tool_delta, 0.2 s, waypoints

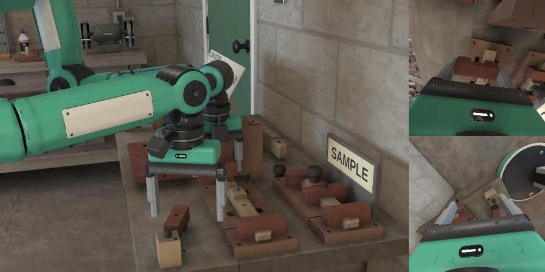R -41 367 751, 0 100 0, -98 0 21, 102. L 13 407 1046, -1 100 1, 97 0 23, 91. Base. Camera 495, -1 30 95, 100 4 0

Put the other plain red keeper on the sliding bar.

R501500500 L493533512500499502490
